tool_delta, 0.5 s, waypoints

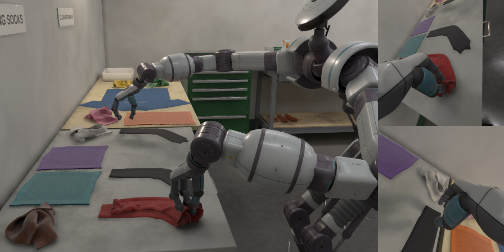R -327 509 1777, 1 100 0, -100 1 -4, 40, tips 21 28 153, 30 88 155, 6 88 154. L 6 539 916, 9 99 -8, 70 -12 -70, 0, tips 22 -49 152, 31 -69 154, 6 -68 153. Base. Camera 1394, 0 30 95, 100 -1 0

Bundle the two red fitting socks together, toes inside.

R500500500500500500501t500500500i500500500m500501500 L498439458471504485500t502478492i498516494m501505497 B500500500
